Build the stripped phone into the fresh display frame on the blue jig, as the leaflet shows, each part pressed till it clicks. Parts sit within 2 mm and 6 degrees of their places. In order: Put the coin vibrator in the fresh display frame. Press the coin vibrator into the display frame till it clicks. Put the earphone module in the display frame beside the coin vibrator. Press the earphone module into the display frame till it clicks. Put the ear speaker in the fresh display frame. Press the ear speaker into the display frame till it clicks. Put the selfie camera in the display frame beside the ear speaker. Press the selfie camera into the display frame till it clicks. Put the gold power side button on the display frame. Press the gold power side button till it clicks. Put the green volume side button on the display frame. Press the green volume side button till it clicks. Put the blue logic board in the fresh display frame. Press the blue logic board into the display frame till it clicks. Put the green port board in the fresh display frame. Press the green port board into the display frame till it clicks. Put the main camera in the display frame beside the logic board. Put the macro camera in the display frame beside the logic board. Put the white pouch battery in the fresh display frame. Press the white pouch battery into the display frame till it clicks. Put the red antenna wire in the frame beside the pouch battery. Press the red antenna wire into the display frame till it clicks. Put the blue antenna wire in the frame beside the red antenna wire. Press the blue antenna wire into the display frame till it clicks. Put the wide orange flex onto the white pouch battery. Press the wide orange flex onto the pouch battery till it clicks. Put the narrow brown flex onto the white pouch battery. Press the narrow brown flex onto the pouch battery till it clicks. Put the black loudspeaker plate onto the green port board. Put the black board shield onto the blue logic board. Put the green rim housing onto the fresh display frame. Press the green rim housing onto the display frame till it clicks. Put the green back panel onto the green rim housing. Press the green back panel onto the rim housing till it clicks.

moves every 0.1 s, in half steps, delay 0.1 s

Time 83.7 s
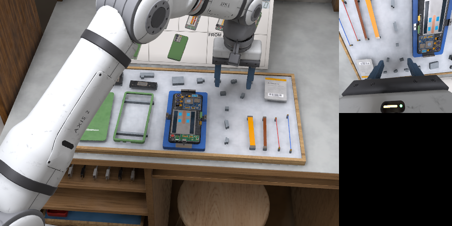C546 R541717480499600499401499511066e487614416

R600510519501504497500
R591516516
R574518513
R557520510500502500500
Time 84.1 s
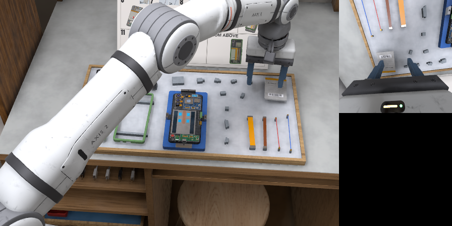C546 R561720483499600499401499513066e498632418

R534518507
R517516503
hold
hold
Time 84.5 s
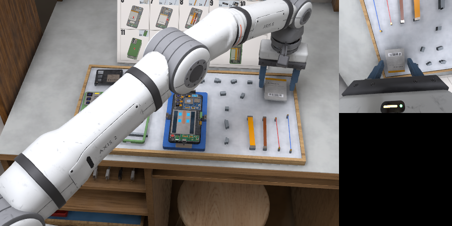C546 R567723484499600499401499514066e503645420

hold
R498508501
R500514500
R500516500
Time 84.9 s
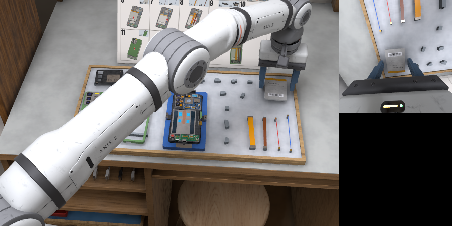C546 R567724484499600499401499514066e503646420

R500510500
hold
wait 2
R500500500500500500460
R500500500500500500460
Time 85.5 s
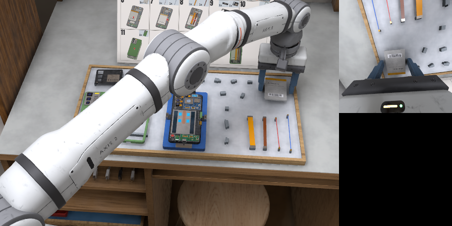C546 R567726484499600499401499514066e503647420

R500500500500500500460
R500498500500500500460
R499498498500500500490
R499500498502500499490
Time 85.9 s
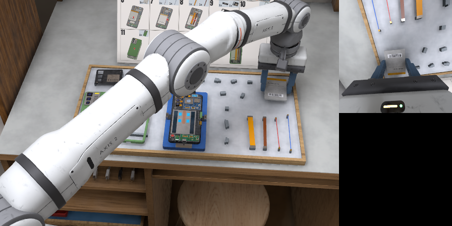C546 R567726484499600499401499514054e503647420

R502496499502500499490
R500488500500500500500
R491478495
R475468487
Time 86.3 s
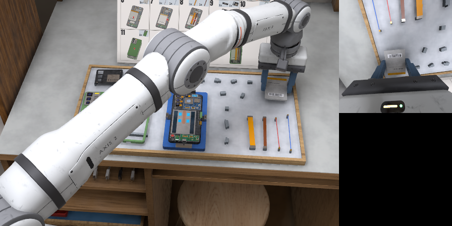C546 R567725484499600500401500514054e503646420

R450464476
R425470464500498500500
R407478454
R400484448500496500500
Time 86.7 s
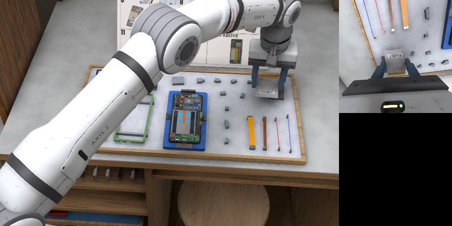C546 R558720480500600500401500514054e497628417

R398492449498496501500
R396496450498496501500
R396500450499496503500
R398502449499496503500
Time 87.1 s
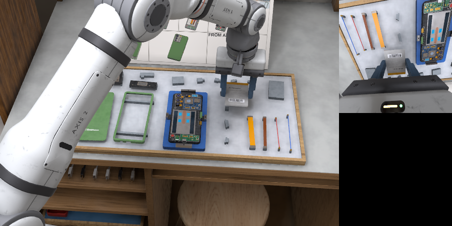C546 R537717470500600500401500511054e486608410

R402506452499496503500
R408510456
R419514462500498500500
R438516469500498500500
